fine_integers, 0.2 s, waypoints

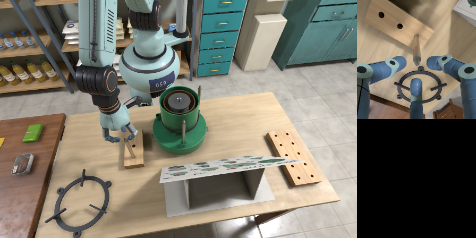R 374 -296 213, 0 0 -100, 93 -36 0, 32, tips 0 -24 146, 21 12 146, -20 12 146. Base. Camera 778 -304 766, -52 30 -80, 51 86 -1
37367,-29586,21296,-25879,-17801,-56,3181,0,-2410,14624,2072,1228,14600,-2049,1156,14641,0,0,0

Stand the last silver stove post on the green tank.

37369,-29588,20594,-25897,-17789,-45,2434,0,-2010,14624,1772,1028,14600,-1649,956,14641,-22,-12,-1
